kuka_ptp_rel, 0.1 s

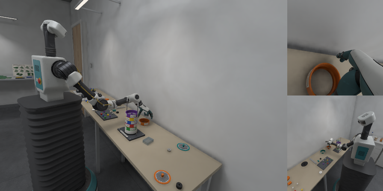R joints 32 14 63 -12 -67 43, 584 -427 69, 0 0 -100, 71 -71 0, 96, tips 15 -18 121, 22 115 120, 4 113 125, -10 40 66, -22 39 60. Torso joints 405. Base. Camera -402 -1137 609, 77 58 -26, 61 -79 7

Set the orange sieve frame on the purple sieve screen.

PTP_REL {A1 -0.02, A2 -0.20, A3 -1.79, A4 -0.41, A5 1.74, A6 0.56}
